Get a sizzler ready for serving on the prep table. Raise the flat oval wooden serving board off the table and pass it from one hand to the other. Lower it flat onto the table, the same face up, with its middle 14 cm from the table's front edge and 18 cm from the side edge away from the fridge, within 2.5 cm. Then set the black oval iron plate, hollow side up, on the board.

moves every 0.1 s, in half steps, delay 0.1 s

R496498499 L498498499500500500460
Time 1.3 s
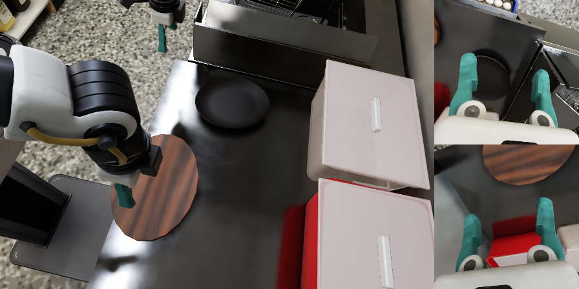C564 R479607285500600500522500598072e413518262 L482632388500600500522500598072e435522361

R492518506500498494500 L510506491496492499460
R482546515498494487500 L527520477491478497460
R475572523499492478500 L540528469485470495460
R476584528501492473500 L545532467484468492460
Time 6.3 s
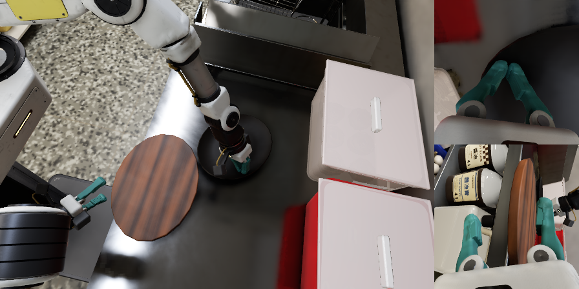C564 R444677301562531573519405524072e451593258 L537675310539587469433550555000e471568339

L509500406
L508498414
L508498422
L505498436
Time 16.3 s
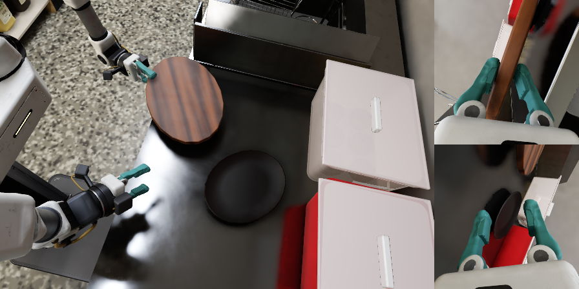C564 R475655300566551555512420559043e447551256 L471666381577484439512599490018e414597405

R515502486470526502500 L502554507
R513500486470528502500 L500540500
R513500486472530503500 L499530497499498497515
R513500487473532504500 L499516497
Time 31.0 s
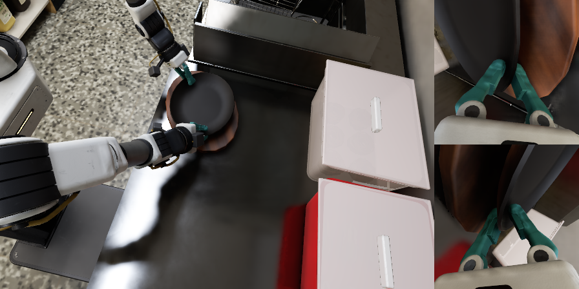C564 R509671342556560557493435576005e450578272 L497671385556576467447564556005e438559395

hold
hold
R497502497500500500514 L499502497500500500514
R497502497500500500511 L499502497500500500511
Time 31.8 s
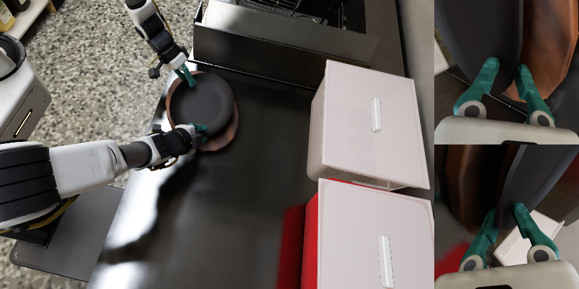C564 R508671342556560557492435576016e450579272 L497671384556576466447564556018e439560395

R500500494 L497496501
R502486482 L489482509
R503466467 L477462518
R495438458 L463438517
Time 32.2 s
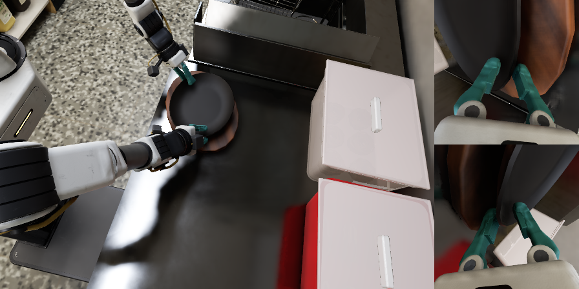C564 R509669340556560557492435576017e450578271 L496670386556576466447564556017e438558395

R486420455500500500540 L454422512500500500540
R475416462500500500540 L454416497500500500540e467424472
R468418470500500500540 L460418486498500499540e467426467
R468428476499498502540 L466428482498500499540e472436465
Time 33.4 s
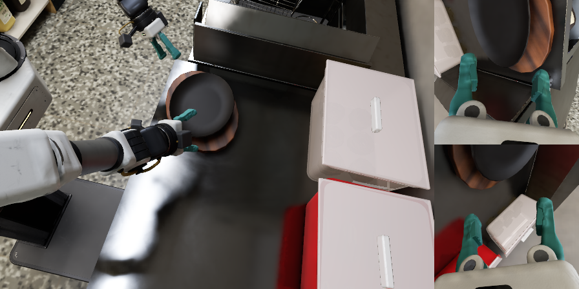C564 R501644329556560557492436576072e446550260 L483644385556576466447564556072e427533385

R498498499
hold
hold
hold
hold
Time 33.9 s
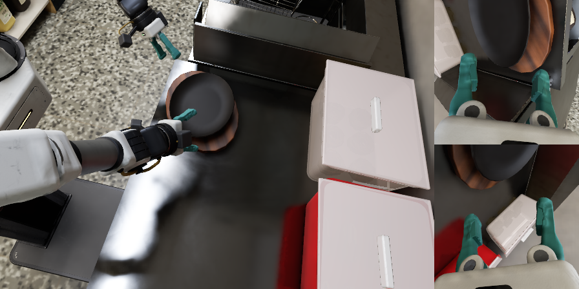C564 R501644329556560557492436576072e446550260 L483644385556576466447564556072e427533385

hold
hold
hold
hold
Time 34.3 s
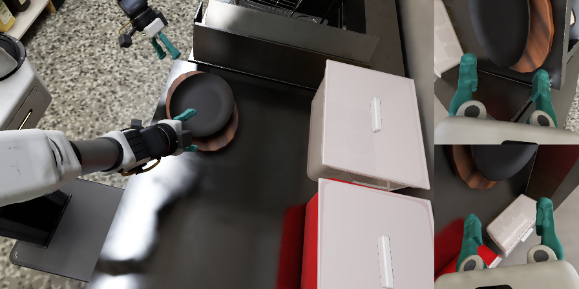C564 R501644329556560557492436576072e446550260 L483644385556576466447564556072e427533385

hold
hold
hold
hold
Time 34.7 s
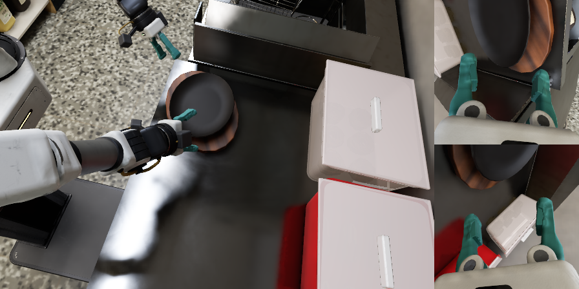C564 R501644329556560557492436576072e446550260 L483644385556576466447564556072e427533385

done
